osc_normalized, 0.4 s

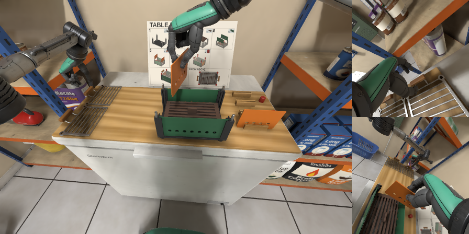R 513 32 245, 4 15 -99, 23 96 15, 0, tips 16 41 123, 23 52 125, 7 51 125, -10 43 56, -22 42 51. L 657 483 76, 0 -4 -100, 0 -100 4, 48, tips 15 -15 124, 24 -78 125, 7 -78 125, -10 -40 66, -21 -39 59. Base. Head 5 36. Camera 164 8 400, 69 8 -72, 9 -100 -2

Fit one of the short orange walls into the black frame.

[-0.064, 0.334, -0.077, 0.003, -0.012, 0.352, 1.00, -0.008, -0.008, 0.008, 0.000, 0.000, 0.000, 0.000, 0.000, 0.000, 0.000, 0.000, 0.000, 0.000, 0.000, 0.000, 0.000, 0.000, 0.000, 0.000, 0.000, 0.000, 0.01, 0.000, 0.000, 0.000, 0.000, 0.000, 0.000, 0.000, 0.000, 0.000, 0.000, 0.000, 0.000, 0.000, 0.000, 0.000, 0.000, 0.000, 0.000, 0.000, 0.000]
